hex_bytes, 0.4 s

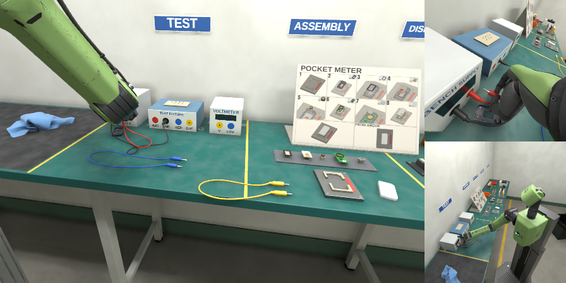R -326 317 816, -12 95 28, 99 11 5, 0, tips 19 36 106, 19 56 108, 7 45 62, -10 43 56. Base. Camera 367, 1 44 90, 100 -3 0

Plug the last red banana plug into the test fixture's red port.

73FA757736737CF867FFF800800800800800800800800800800800800800800800
